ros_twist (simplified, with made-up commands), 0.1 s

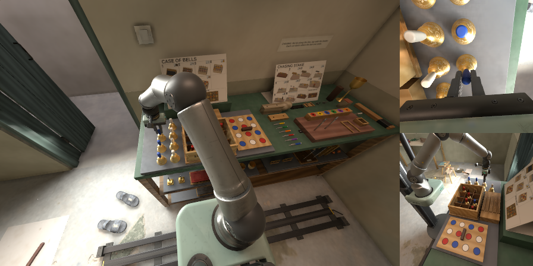R 552 281 95, 0 0 -100, 0 100 0, 16. Camera 8 136 703, 62 -12 -77, -18 -98 0

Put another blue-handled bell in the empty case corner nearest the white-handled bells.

twist: {linear: {x: 0.000, y: 0.000, z: 0.044}, angular: {x: 0.00, y: 0.00, z: 0.00}}
gripper: {position: 0.000}
